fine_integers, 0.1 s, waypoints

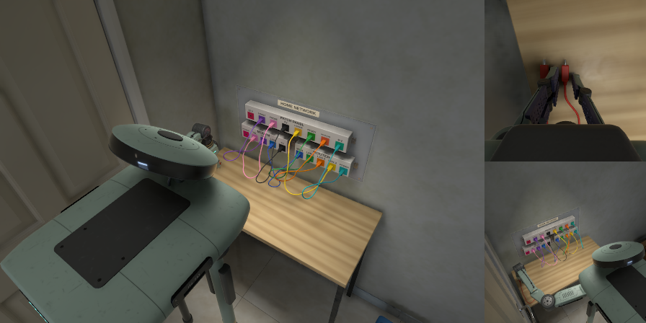R 707 419 24, 23 -3 -97, -14 -99 0, 23. Base. Camera -209 -505 1123, 59 48 -65, 59 -81 -6
70743,41908,2368,30948,-2237,3591,2333,0,0,0

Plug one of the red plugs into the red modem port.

70748,41911,2400,30951,-2236,3592,44,33,-4,1
